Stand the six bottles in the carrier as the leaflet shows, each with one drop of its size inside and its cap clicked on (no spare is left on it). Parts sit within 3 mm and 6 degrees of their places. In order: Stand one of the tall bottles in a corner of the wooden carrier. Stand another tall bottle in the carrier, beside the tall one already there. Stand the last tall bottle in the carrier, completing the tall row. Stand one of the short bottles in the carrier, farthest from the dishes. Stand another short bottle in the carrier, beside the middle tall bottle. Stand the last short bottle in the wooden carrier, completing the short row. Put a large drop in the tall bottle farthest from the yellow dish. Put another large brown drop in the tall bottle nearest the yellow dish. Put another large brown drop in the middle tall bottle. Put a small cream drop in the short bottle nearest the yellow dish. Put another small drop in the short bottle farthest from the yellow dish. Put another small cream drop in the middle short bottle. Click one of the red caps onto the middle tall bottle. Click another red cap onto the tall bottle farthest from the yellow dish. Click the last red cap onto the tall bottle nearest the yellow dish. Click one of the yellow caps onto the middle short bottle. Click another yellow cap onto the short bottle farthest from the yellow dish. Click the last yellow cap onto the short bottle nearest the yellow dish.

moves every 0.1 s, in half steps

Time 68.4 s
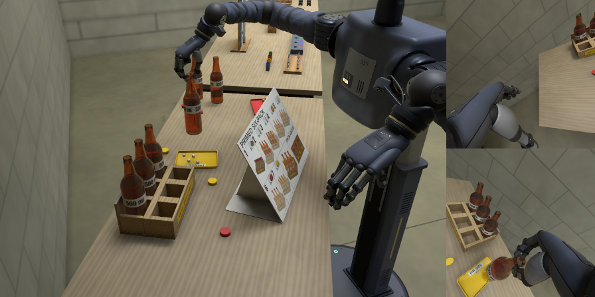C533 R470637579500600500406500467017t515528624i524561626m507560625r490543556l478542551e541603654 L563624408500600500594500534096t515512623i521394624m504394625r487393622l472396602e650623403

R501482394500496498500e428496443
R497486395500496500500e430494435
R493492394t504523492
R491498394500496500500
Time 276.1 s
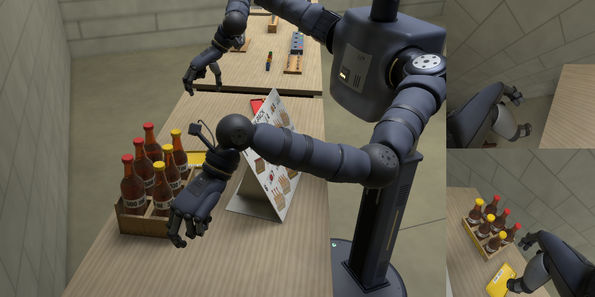C533 R484637553500600500403500476071t515504624i524589625m506590625r490540566l479539560e523576639 L483646403500600500575500566044t515483625i524424626m507423625r490460566l479461559e578624427

hold
hold
hold
hold
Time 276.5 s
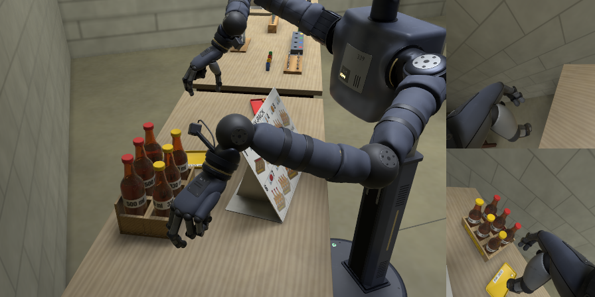C533 R484637553500600500403500476071t515504624i524589625m506590625r490540566l479539560e523576639 L483646403500600500575500566044t515483625i524424626m507423625r490460566l479461559e578624427

hold
hold
hold
hold
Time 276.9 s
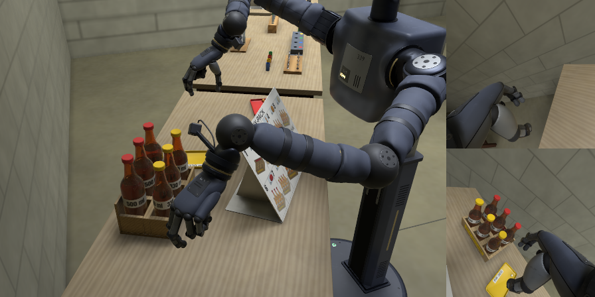C533 R484637553500600500403500476071t515504624i524589625m506590625r490540566l479539560e523576639 L483646403500600500575500566044t515483625i524424626m507423625r490460566l479461559e578624427

hold
hold
hold
hold
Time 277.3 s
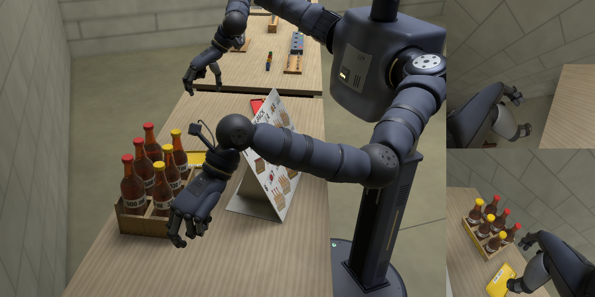C533 R484637553500600500403500476071t515504624i524589625m506590625r490540566l479539560e523576639 L483646403500600500575500566044t515483625i524424626m507423625r490460566l479461559e578624427

hold
hold
hold
hold
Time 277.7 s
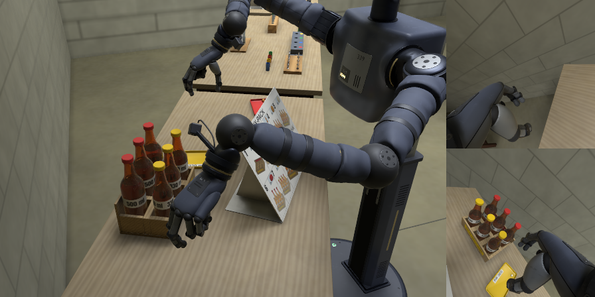C533 R484637553500600500403500476071t515504624i524589625m506590625r490540566l479539560e523576639 L483646403500600500575500566044t515483625i524424626m507423625r490460566l479461559e578624427

hold
hold
hold
hold
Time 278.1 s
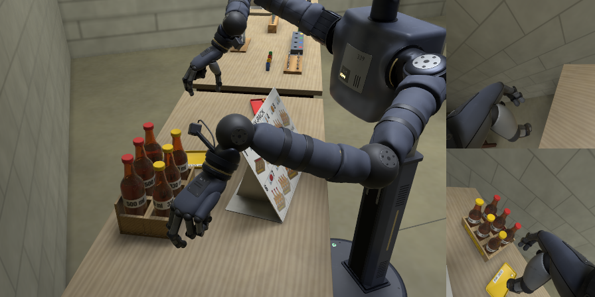C533 R484637553500600500403500476071t515504624i524589625m506590625r490540566l479539560e523576639 L483646403500600500575500566044t515483625i524424626m507423625r490460566l479461559e578624427

hold
hold
hold
hold
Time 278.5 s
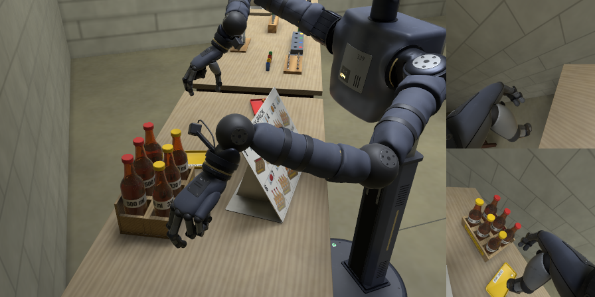C533 R484637553500600500403500476071t515504624i524589625m506590625r490540566l479539560e523576639 L483646403500600500575500566044t515483625i524424626m507423625r490460566l479461559e578624427

done
